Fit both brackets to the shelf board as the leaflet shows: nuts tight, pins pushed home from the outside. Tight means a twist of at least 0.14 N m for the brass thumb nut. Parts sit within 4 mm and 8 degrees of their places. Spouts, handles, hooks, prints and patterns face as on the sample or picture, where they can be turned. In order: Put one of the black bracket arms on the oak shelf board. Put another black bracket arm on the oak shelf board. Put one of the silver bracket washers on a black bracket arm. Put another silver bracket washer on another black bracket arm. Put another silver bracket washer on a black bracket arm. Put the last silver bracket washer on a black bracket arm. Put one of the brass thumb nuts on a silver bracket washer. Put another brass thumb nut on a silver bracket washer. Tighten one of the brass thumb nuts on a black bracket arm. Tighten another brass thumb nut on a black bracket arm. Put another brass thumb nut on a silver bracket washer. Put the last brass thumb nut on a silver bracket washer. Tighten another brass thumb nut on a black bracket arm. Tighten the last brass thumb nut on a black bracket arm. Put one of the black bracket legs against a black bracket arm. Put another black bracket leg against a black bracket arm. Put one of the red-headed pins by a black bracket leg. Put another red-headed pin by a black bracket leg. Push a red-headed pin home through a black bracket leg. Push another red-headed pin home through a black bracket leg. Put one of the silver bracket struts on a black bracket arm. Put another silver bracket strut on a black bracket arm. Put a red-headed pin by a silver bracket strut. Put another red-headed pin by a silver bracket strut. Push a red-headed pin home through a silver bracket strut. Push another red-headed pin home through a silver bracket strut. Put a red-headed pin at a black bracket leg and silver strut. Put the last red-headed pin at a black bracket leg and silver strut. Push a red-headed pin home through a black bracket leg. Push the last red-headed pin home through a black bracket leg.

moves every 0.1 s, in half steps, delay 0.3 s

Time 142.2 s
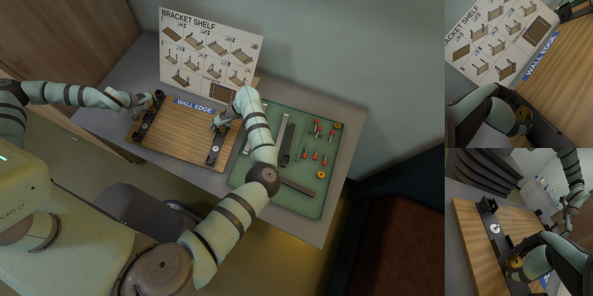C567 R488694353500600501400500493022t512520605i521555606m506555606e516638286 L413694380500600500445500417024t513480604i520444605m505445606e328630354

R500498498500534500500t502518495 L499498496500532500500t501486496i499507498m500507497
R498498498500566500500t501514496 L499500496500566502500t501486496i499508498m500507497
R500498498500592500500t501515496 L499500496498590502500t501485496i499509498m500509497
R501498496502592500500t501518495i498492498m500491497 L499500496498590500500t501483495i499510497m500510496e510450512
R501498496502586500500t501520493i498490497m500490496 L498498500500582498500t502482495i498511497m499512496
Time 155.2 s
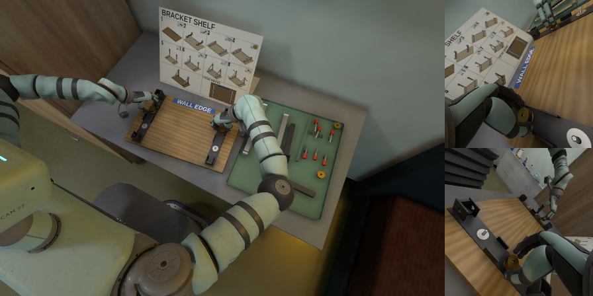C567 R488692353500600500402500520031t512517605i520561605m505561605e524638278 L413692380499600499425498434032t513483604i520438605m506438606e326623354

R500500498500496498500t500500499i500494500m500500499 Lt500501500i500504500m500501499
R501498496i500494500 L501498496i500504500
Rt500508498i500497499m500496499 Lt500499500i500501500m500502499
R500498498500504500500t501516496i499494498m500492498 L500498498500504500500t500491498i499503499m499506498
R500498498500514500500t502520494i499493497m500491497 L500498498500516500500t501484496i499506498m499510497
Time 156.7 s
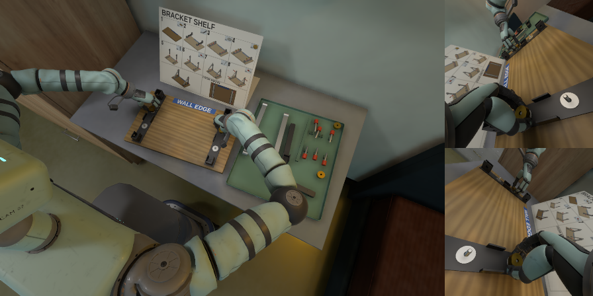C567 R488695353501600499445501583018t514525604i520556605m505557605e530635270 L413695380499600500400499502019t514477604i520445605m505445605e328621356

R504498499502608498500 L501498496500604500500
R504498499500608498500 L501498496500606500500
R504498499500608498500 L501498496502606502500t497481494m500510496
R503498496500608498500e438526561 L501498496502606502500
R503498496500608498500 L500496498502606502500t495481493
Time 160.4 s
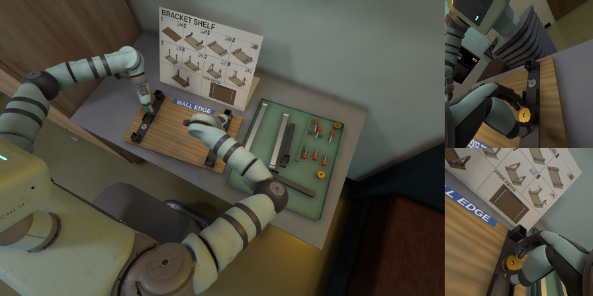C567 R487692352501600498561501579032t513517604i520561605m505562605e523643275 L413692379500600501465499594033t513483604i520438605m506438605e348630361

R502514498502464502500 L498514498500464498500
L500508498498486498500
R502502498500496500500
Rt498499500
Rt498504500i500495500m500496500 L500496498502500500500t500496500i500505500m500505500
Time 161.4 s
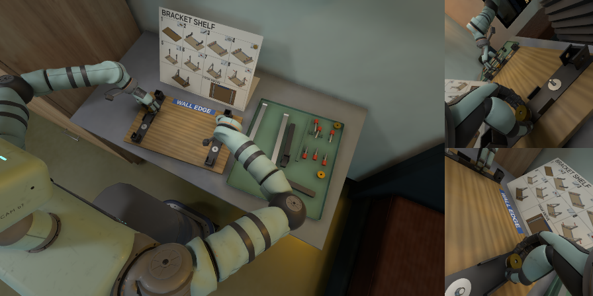C567 R487695352501600500482501598025t513520604i521558605m505559605e530639267 L413695379500600500407500537027t513481604i520442605m506442605e332628356

Rt500501500i500498499m500500501 Lt500493499i499503499m500503499
Rt500509498i499495498m500497498 Lt501486496i499507498m499507497
Rt501516496i499491498m500494497 Lt501483495i499509497m499509496
Lt501488496i499507498m500507497
R500498498500520500500 L500498498500516500500t500487496i499509497m500508497
R498498498500554500500 L500498498500548500500i499508498
R498498498500578500500 L498498498500570500500
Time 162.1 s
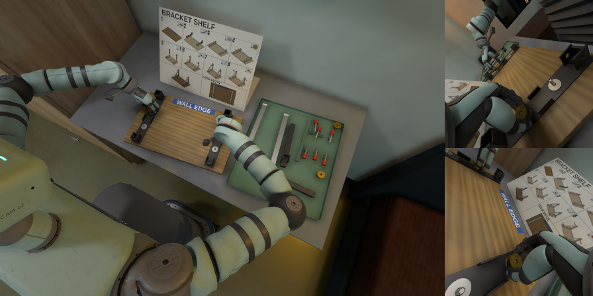C567 R487695352501600500482501598020t513522604i520555605m505554605e530639267 L413695379500600500407500537020t513477604i520445605m505444605e332628356

R500498498500586500500t505514496i499491497m499493498e470524534 L498498498500576500500t498484495i499509497m500508497
R502498498500588498500t508516495i498491497m499492497 L499498496500578502500t497482495i498511497
R500496498500588498500t510518495i498491497m499491497 L497498495502578502500t497481494i498513496m500508497
R500496498500568498500t512520494i497491497 L497496495502560500500
R500496498500534498500t514520494 L497496495500530502500t494482494i499514496
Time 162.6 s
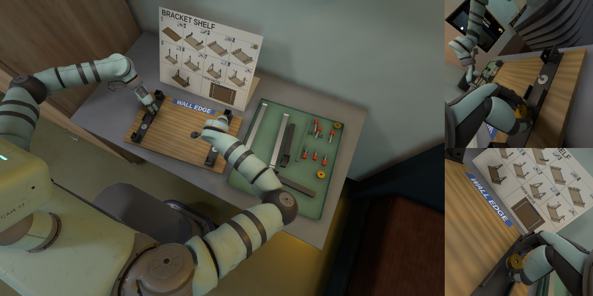C567 R487695352500600499532501595018t507523604i521553605m506555605e526644271 L413695380501600500433500574019t516477604i520444606m505446605e342631359

R503496496 Lt492482494
hold
Rt514520493i497491497m500491496
R503496496500516500500 Lt495491497i499507498m501503499
R505496497500542500500t515520493 Lt501500500i499500500m500501500
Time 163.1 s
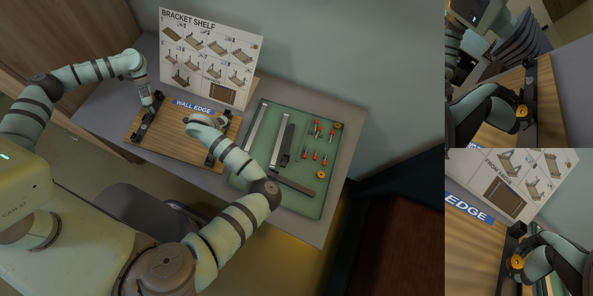C567 R487695352500600499572501570018t507523604i521552605m505555605e518648278 L413695379500600500469500595018t519476604i520443606m504448604e352632361

R504496499500546500500 Lt500501500i499499500m500499500
R502496498500526498500 Lt500502500i500498500m500498500
Lt499502500i500498500m500497500
Lt499503500i500498500m500497500
Rt513521493i497489496m499493498 Lt497505500i500496500m501492500
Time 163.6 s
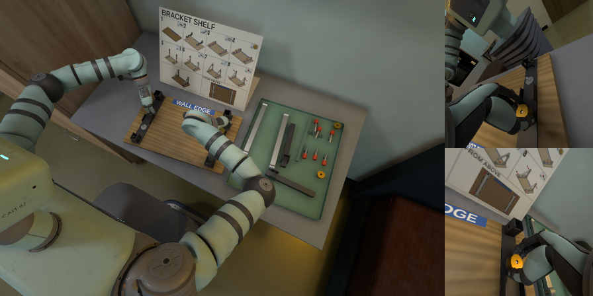C567 R487695352500600499585501553018t509522604i521553605m505553604e514650281 L413695379500600500469500595020t520477604i520442606m504448605e352632361

L498498498t495504500i500498499m501491500
Lm502492500
R500498498500516500500 Lt496501500m501498500
R500498498500542500500e474500524
R500496498500544500500 Le506494503
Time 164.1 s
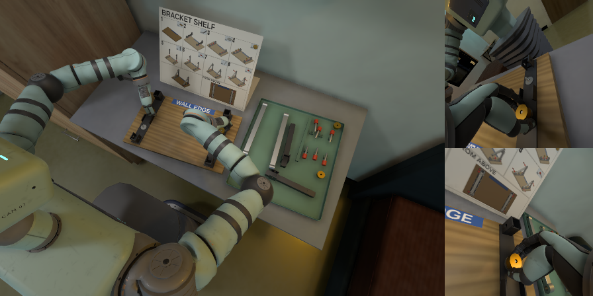C567 R487695352500600499587500550018t510523604i520553605m505553605e513650282 L413695379500600500469500595031t517482604i520438606m504440605e352632361

R500496500500524500500 Lt499500500
hold
hold
Rt512515496i498491497m500495498
Rt504505499i499497499m500498499
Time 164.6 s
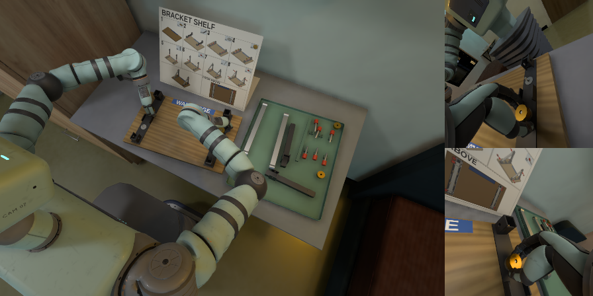C567 R487695352500600499596500529017t507523604i520553605m505553605e509650286 L413695379500600500469500595033t513483604i520438605m505438605e352631361

Rt500499500i500501500m500501500
Rt501499500m500501500
Rt501498500i500502500m500502500
Rt502498500i500503500m500503500
Rt503495500i500506500m500506500
Rt505494501i500506500m500506500
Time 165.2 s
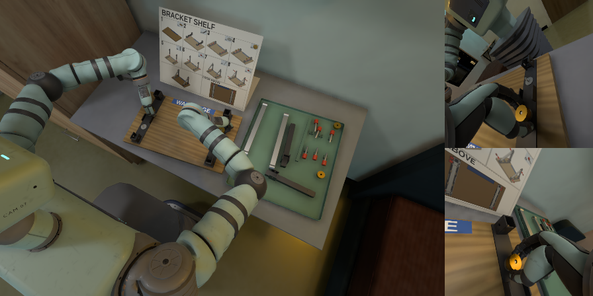C567 R487695352500600499596500528020t506521603i520555605m505554605e509650286 L413695379500600500469500595033t513483604i520438605m505438605e352631361

Rt504497501
Rt504499501
Rt503500500
Rt502500500
hold
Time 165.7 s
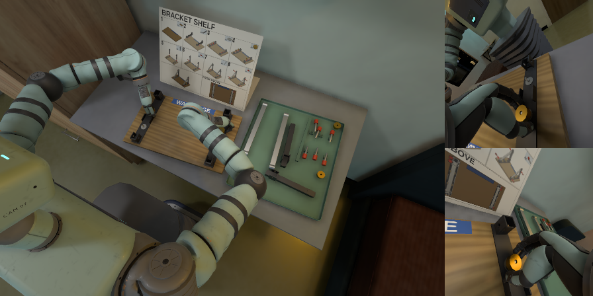C567 R487695353500600499596500528032t512517604i520562605m505561605e509650286 L413695379500600500469500595033t513483604i520438605m505438605e352631361

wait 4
R498486498500490500500 L498484498500490500500
R496476499500474500500 L494476497500480500500
R498480500500446500500 L497480495500478498500
R500492498500418500500 L499492496500480498500
R501496496502404502500e559480446 L500496498502480500500
R501498496502406502500 L502498498500480500500
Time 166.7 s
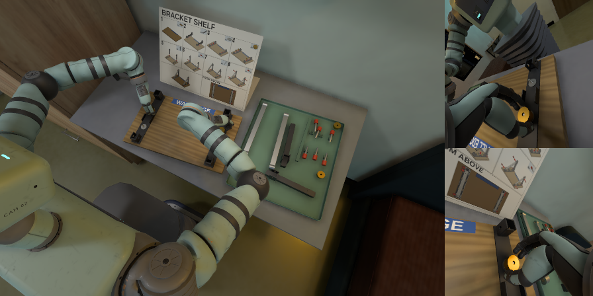C567 R487692353500600499591500541032t513517604i520562605m505561605e511649285 L412692379500600500460500592033t513483604i520438605m505438605e349630361

R503508496502426500500 L500508498500474500500
R500516498500452500500 L498518498500468500500
R498510500500476500500 L498510498500478500500
L498502498
Li500498501m500500501
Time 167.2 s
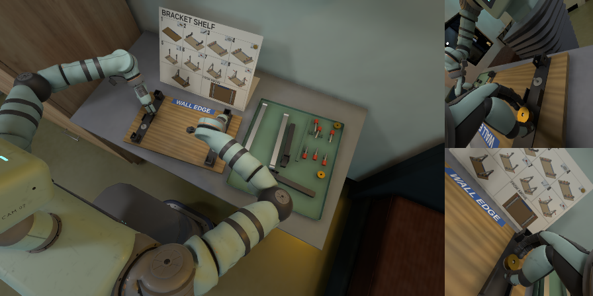C567 R487694353501600500537500593032t513517604i520562605m505561605e524646273 L412694379500600500441500581032t513483604i520439605m505438605e344630360

Rt500503500i500497500m500498500 Lt500497500i500501501m500502501
Rt500505500i500495500m500496500 Lt500495500i500504500m500504500
R500498498m500496500 Li500505500m500505500
Rt500504500i500495500m500496500 Lt500496500i500505500m500505500
Rt500499500i500495500m500496500 Lt500499500i500504500m500505500
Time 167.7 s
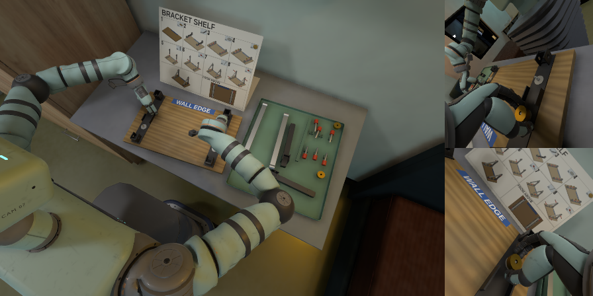C567 R487695353501600499531500595030t513518604i520560605m505561605e525646271 L412695379500600500436500576030t513482604i520440605m505439606e342631359

Ri500495500m500496500 Li500501500m500501500
Ri499500500m500496500 Lt501490498i500504499m500504498
Rt500501500i499499500m501500500 Lt502480494i499509497m500508496
Rt500511498i499494498m500497498 Lt502475491i498512496m499512495
Rt501519495i499490497m500493497
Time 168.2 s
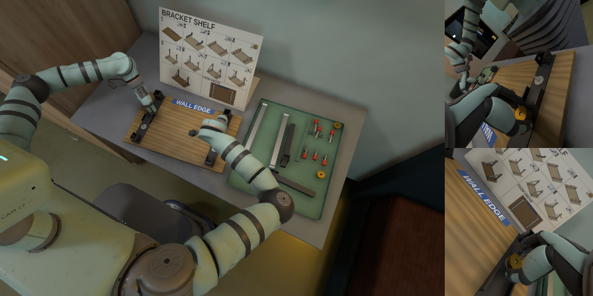C567 R487695353501600500531500595023t513519604i521555606m505555605e525646271 L412695379500600500436500577023t513480605i520444606m505443606e342631359

Rt501516496i499492497 L499496496500504500500t503476491i498514495m499512495
Rt502517495i498491497m500492497 L500496498500532500500
L500498498500562500500
L501498496502574500500m501511496
L499496496502576500500
L497496495500578500500t496477491i498513496
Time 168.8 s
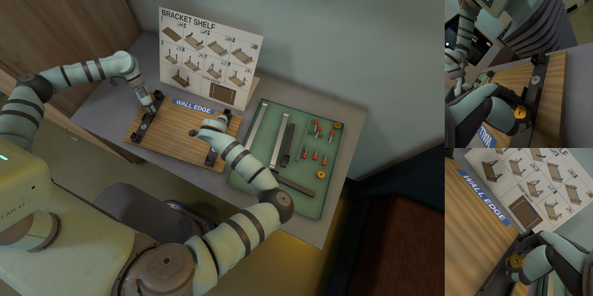C567 R487695353501600499531500595020t513521604i520554605m505554605e525646271 L412695379500600500444500583019t513476604i520445605m504445605e345631360

Rm499493497 L498498498500572500500
L496498497502546502500t491478491m501507497
Rt502519494i499489497m499492497 Lt488479492i499514495
R500496498500500500500t502522493i499488496m500491496 Lt486479491
Rt502524492i498487496m500490496 L496498499502502500500
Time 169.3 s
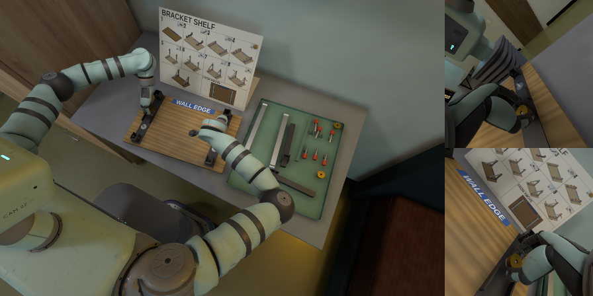C567 R487695353501600499531500595020t513521604i520554605m505554605e525646271 L413695379501600499513501599014t524474603i519445605m504449604e361632362

Rt502521493i498488496m500491496 Lt485479491i498512496
Rt502519494i498489497m499492497
R498496498500506500500 L496498499502496500500t483479491
R498498498500532500500t502517495i498490497m500493497 L498498498502470500500e486494502
R498498498500560500500t502516495 L498498498502448502500
R500498498500574500500i498491497e457520540 L498498498500460500500
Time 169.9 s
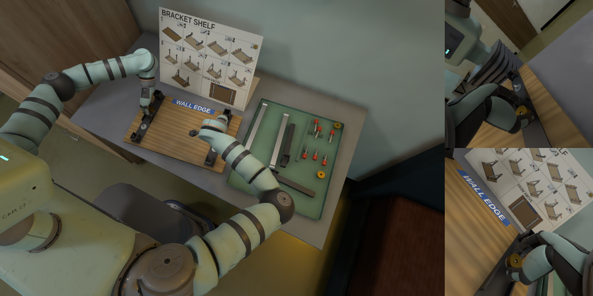C567 R487695353501600499531500595019t513522604i521554605m505554604e525646271 L412695379501600500517500599015t523474603i519446605m505448604e362632362

R500498498500578500500t505518494i498491497m499490496 L500498498
R500498498500578500500t508521493i498491496m499488495 Lt490478491i500510497
R501498496500572500500t511523492i498491496m498486494
R501496496500546498500t513523492i498493497
Rt516523492m499485494
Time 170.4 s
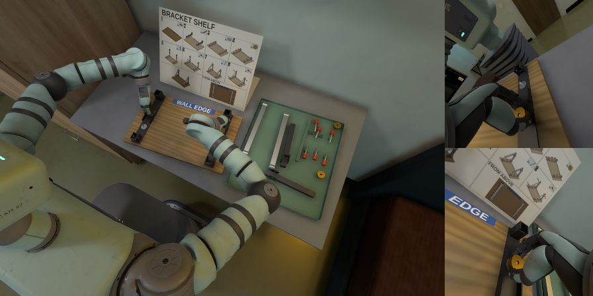C567 R487695353500600499575501567018t507523604i521551605m506556605e516650278 L412695379501600499489501599017t514475604i519447605m506444605e357631362

Li498507498m500511496
Rt518522492
Rt514517495i498495498m499488495 Lt496484494i499504498m500509497
Rt505506499i499498499m499496498 Lt498494498i500502499m500503499
Rt500499500i500501500m499500500 Lt500501500i501500500m500499500
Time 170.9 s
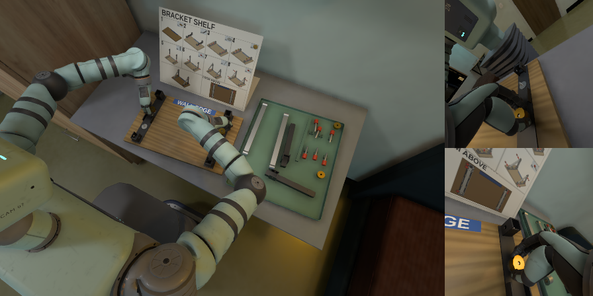C567 R487695353500600499592500538016t503524603i521549604m506556605e509653283 L412695379501600499489501599016t513475604i520450604m505444605e357631362

Rt500499500m500501500 Li500499500m500498500
Rt501498500i500502500m500501500 Lt499502500i500498500m500498500
Rt501498500i500503500m500502500 Lt499502500i500497500m500497500
Rt503495501i500509501m500505500 Lt499506500i500492500m500493500
Rt508495501i500511501m500505500 Li499491500m500491500
Rt508496501i499509501m500502500 Lm500490501
